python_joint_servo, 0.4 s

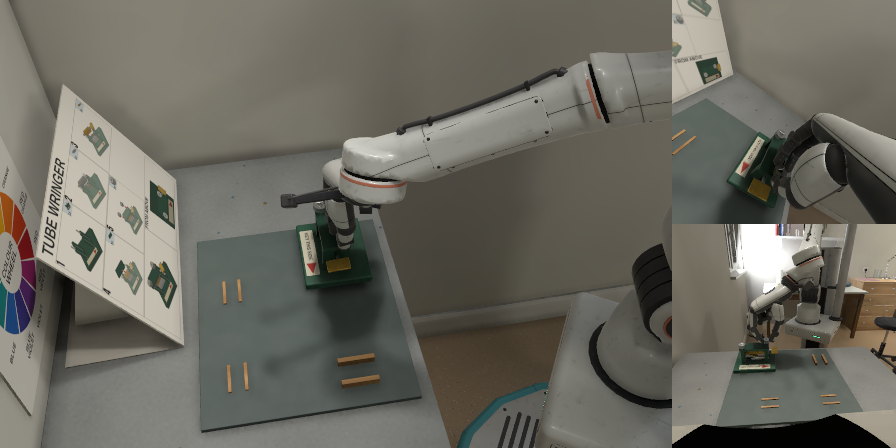R joints -17 4 115 -62 68 79, 574 30 115, 1 0 -100, 53 -85 1, 14, tips 23 50 175, 33 85 177, 8 86 177, -14 61 79, -31 59 72. Torso joints 396. Base. Camera 251 732 934, 30 -63 -72, -91 -41 -2
arm.servo_j([-0.300, 0.062, 2.006, -1.083, 1.194, 1.377])
arm.gripper.move(0.014)
arm.move_thumb(0.023, 0.050, 0.175)
arm.move_index(0.033, 0.085, 0.177)
arm.move_middle(0.008, 0.086, 0.177)
arm.move_ring(-0.014, 0.061, 0.079)
arm.move_little(-0.031, 0.059, 0.072)
torso.move(0.396)
base.move(0.000, 0.000, 0.000)

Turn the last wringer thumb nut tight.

arm.servo_j([-0.303, 0.339, 1.648, -1.132, 1.827, 1.640])
arm.gripper.move(0.000)
arm.move_thumb(0.025, 0.076, 0.165)
arm.move_index(0.031, 0.073, 0.172)
arm.move_middle(0.008, 0.072, 0.171)
